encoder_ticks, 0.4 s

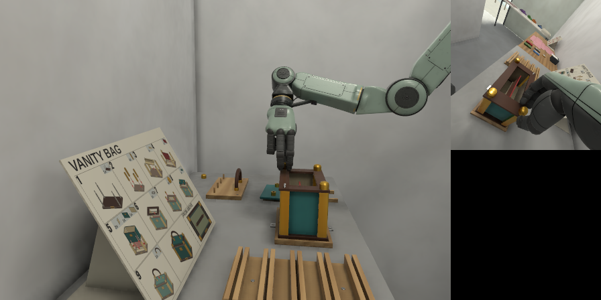R joints -1 28 76 38 -106 -88, 608 130 156, 0 -1 -100, -17 99 -1, 28, tips 19 33 149, 31 79 150, 8 80 150, -13 48 80. Torso joints 784. Base. Camera 389 1086 373, 38 -91 -18, -92 -39 -1
2033,2371,2911,2480,839,1046,28,19,33,149,31,79,150,8,80,150,-13,48,80,784,0,0,2048

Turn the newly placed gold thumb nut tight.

2032,2371,2913,2480,838,1050,18,19,38,149,31,74,150,8,74,150,-13,48,80,784,0,0,2048
